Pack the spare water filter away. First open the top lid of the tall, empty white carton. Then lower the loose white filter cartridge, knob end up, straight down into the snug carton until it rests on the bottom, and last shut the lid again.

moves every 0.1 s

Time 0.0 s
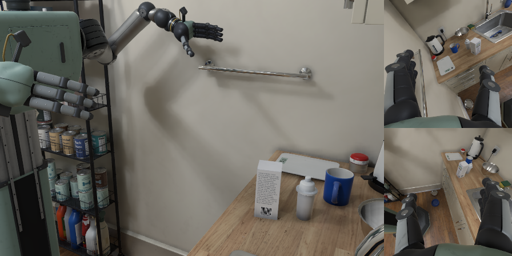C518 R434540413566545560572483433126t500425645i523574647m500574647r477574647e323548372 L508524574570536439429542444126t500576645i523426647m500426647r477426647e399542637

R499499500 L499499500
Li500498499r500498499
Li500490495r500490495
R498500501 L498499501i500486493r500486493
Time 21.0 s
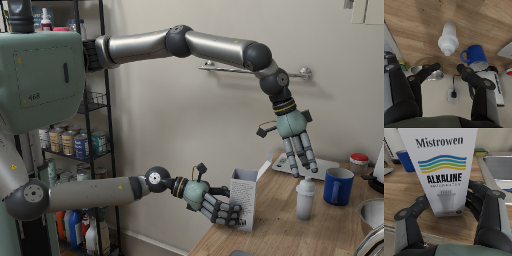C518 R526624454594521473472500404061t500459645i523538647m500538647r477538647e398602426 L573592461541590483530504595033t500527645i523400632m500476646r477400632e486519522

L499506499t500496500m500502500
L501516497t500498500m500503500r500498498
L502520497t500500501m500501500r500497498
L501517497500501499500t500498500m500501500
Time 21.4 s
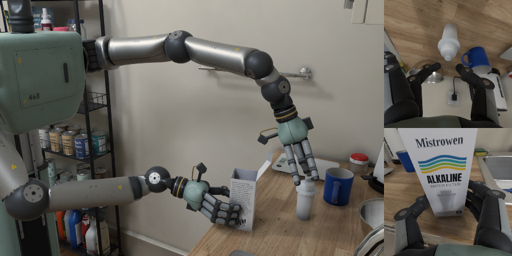C518 R526624454594521473472500404061t500459645i523538647m500538647r477538647e398602426 L574598460540590483530504595030t500525645i523400631m500478646r477400632e485524518

L499513499i500498498m500503499
L497511501t500499500m500501500
L497506501t500499500m500501500
Lt500496499i500498498m500505499r500501501
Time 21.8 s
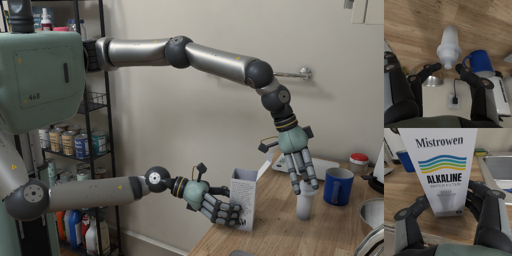C518 R526624454594521473472500404061t500459645i523538647m500538647r477538647e398602426 L575603460541590483531504595028t500524645i523401632m500479646r477398629e486527518

Lt500500501i500497497m500499500r500499500
Lt500497499i500498498m500504499r500501501
L497499501t500500501i500496497m500499501r500500499
Lt500497500m500503501
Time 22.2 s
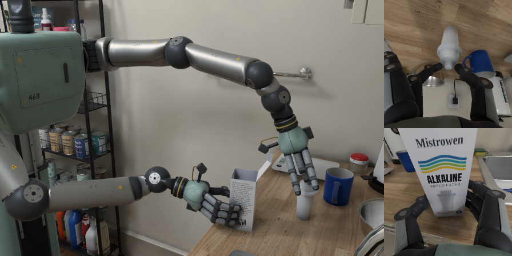C518 R526624454594521473472500404061t500459645i523538647m500538647r477538647e398602426 L575603460541590483531504595023t500522645i523401633m500482646r477399631e486527518

Lt500496500m500503501
Lt500495500m500504500r500497497
Lt500495500m500505500
Lt500495500m500505500
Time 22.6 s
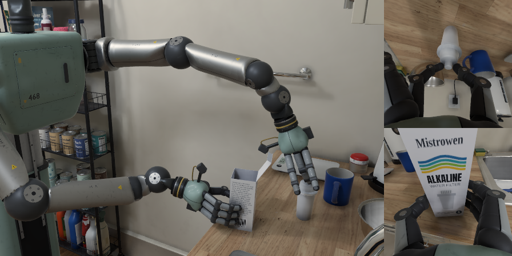C518 R526624454594521473472500404061t500459645i523538647m500538647r477538647e398602426 L575603460541590483531504595016t500518645i523398629m500485647r477402633e486527518

Lt500495500m500505500
Lt500498500m500501500
Lt500497499i500501501m500505498
Lt500495497i500504504m500510495r500499499
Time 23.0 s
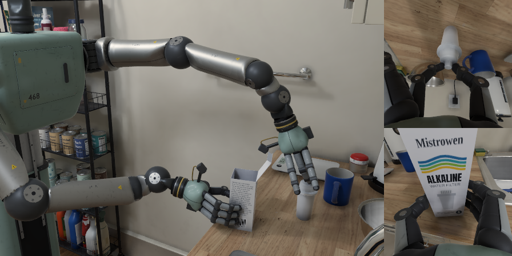C518 R526624454594521473472500404061t500459645i523538647m500538647r477538647e398602426 L575603460541590483531504595012t500516645i523398629m500487647r477402633e486527518

Lt500492497i500506505m500514494r500503502
L497498501t500492497i500506505r500505504
L497491501i500509507r500505504
L497483501t500492497i500506504r500503502
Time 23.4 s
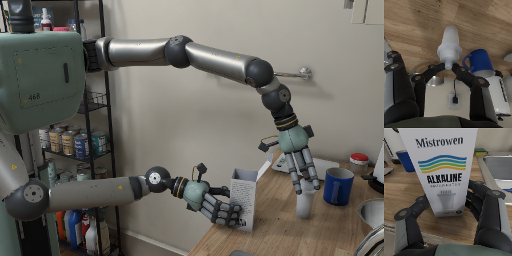C518 R526624454594521473472500404061t500459645i523538647m500538647r477538647e398602426 L575601460541590483531504595010t500516645i523408638m500488646r477409638e486526518

L497480501i500504503r500502501
L497482501
L497489501i500499499r500503502
Lr500505503
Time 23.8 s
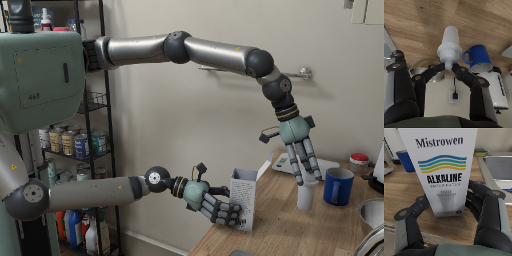C518 R526624454594521473472500404061t500459645i523538647m500538647r477538647e398602426 L575596460541590483531504595010t500516645i523412640m500488646r477411640e485523518

hold
Li500503501
Li500504503r500503501
Li500505503r500503501
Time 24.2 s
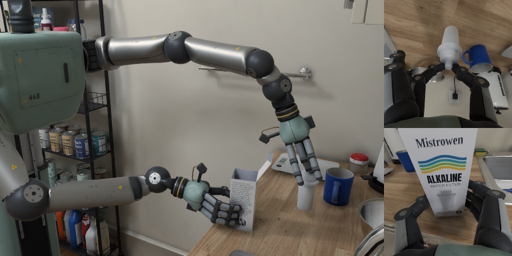C518 R526624454594521473472500404061t500459645i523538647m500538647r477538647e398602426 L575596460541590483531504595010t500516645i523413641m500488646r477416643e485523518

L496498501
Li500500499r500504502
L496498501i500500499r500505502
Li500502501
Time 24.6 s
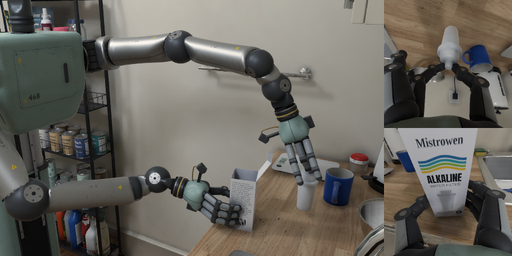C518 R526624454594521473472500404061t500459645i523538647m500538647r477538647e398602426 L574596460541590483531504595010t500516645i523416642m500488646r477421644e485523518

Li500505502
hold
L496494501500501500500
L493481501500504500500i500502501
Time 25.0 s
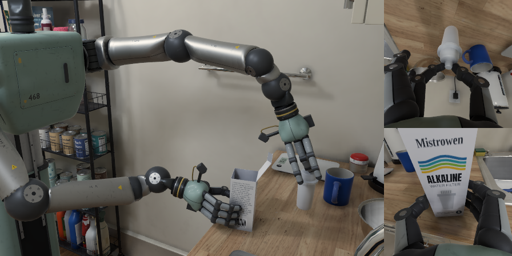C518 R526624454594521473472500404061t500459645i523538647m500538647r477538647e398602426 L574594460541590482532504595010t500516645i523421644m500488646r477423645e485522519

L489467500500508500500
L485456500500511500500e499471514
L484451500500513501500e495468511
L484447499500514501500e493471507
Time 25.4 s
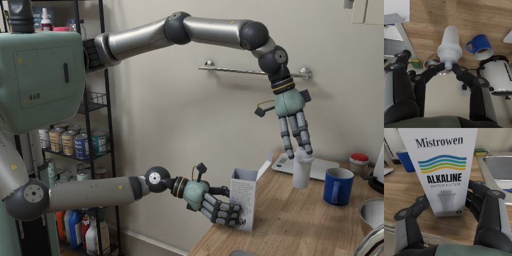C518 R526624454594521473472500404061t500459645i523538647m500538647r477538647e398602426 L569575459537590476548504588010t500516645i523422645m500488646r477423645e485509527

L484446497500514500500e492474503
L483449497500513500500e491477500
L480450497500514501500e489476501
L471457496500516501500
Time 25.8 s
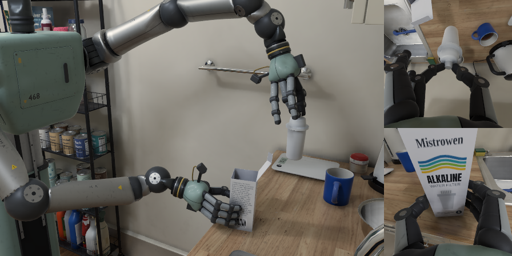C518 R526624454594521473472500404061t500459645i523538647m500538647r477538647e398602426 L561553458531590468566504575010t500516645i523422645m500488646r477423645e482497530

L462465494500517500500
L454479494500516500500
L449490493500516501500
L448498491500516501500
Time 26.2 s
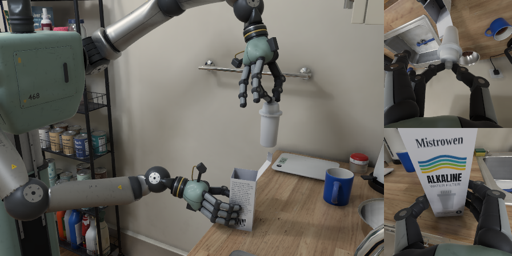C518 R526624454594521473472500404061t500459645i523538647m500538647r477538647e398602426 L541546455522590462582504557010t500516645i523422645m500488646r477423645e479488542

L452508491500514501500
L466524494500509501500
L481533497500504501500
L491531498e507512502
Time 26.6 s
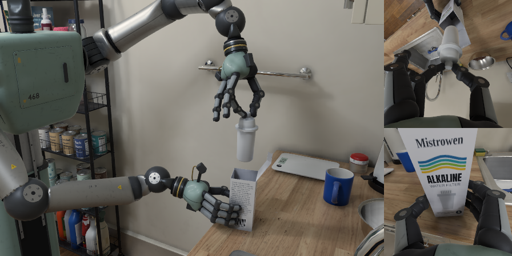C518 R526624454594521473472500404061t500459645i523538647m500538647r477538647e398602426 L529556453517590459588504547010t500516645i523422645m500488646r477423645e482491549

L497520499
L498508500
hold
hold
